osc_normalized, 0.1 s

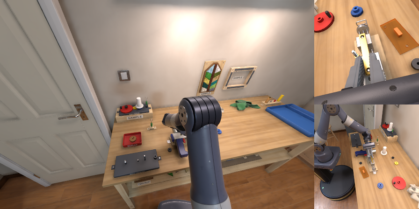R 544 -3 913, 26 -74 -62, -94 -33 0, 13. Base. Camera 28 167 1501, 80 11 -59, 14 -99 0

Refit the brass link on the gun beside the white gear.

[0.000, -0.001, -0.007, 0.000, 0.000, 0.000, 1.00, 0.000, 0.000, 0.000]
